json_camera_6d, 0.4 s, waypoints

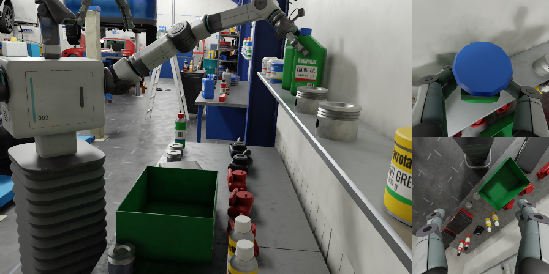R -288 -333 1001, -5 96 27, 75 -14 64, 126, tips 0 -75 146, 12 74 147, -12 74 147. L 346 -286 1172, 61 77 -19, -52 21 -83, 49, tips 0 33 145, 12 -33 146, -12 -33 146. Camera 676, 5 -96 -27
{"right": {"position": [-0.288, -0.333, 1.001], "rotation": [-0.655, -0.237, 0.718, 0.754, -0.142, 0.641], "gripper": 0.126, "thumb": [0.000, -0.075, 0.146], "index": [0.012, 0.074, 0.147], "middle": [-0.012, 0.074, 0.147]}, "left": {"position": [0.346, -0.286, 1.172], "rotation": [0.599, -0.602, -0.527, -0.520, 0.209, -0.829], "gripper": 0.049, "thumb": [0.000, 0.033, 0.145], "index": [0.012, -0.033, 0.146], "middle": [-0.012, -0.033, 0.146]}}

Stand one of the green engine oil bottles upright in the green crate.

{"right": {"position": [-0.289, -0.334, 1.001], "rotation": [-0.655, -0.235, 0.718, 0.754, -0.143, 0.640], "gripper": 0.126, "thumb": [0.000, -0.075, 0.146], "index": [0.012, 0.074, 0.147], "middle": [-0.012, 0.074, 0.147]}, "left": {"position": [0.321, -0.311, 1.166], "rotation": [0.598, -0.605, -0.527, -0.519, 0.209, -0.829], "gripper": 0.034, "thumb": [0.000, 0.010, 0.139], "index": [0.012, -0.015, 0.142], "middle": [-0.012, -0.015, 0.142]}}
